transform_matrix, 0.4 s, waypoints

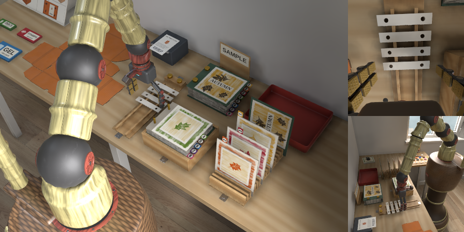R 574 271 826, 0 0 -100, -1 -100 0, 132. Base. Camera -253 -620 2075, 49 45 -75, 61 -79 -8
matrix: 1.000 -0.015 0.000 0.574 -0.015 -1.000 -0.003 0.271 0.000 0.003 -1.000 0.826; gripper: 0.132
base: 0.000 0.000 0.000

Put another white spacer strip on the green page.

matrix: 1.000 -0.006 0.008 0.574 -0.006 -1.000 0.002 0.270 0.008 -0.002 -1.000 0.798
